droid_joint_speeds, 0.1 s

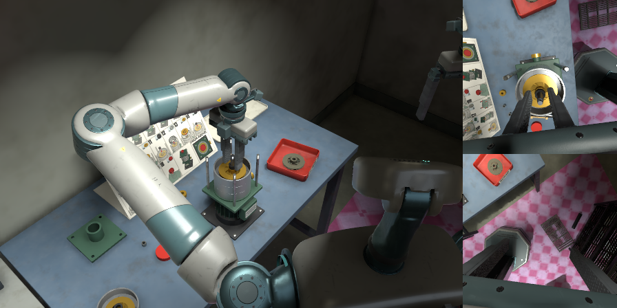R joints 147 55 -114 107 -53 104 -130, 455 -345 418, 1 0 -100, 0 -100 0, 128. L joints 119 41 -106 113 -69 85 19, 534 194 236, 0 0 -100, -76 -65 0, 34. Torso joints 618. Base. Camera -313 318 1088, 71 -10 -69, -14 -99 0

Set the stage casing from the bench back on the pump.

[0.00, 0.00, 0.00, 0.00, 0.00, 0.00, 0.00, 0.00, 0.14, 0.00, 0.10, -0.11, 0.17, 0.19, -0.07, 0.74, 0.000, 0.000, 0.000, 0.00]
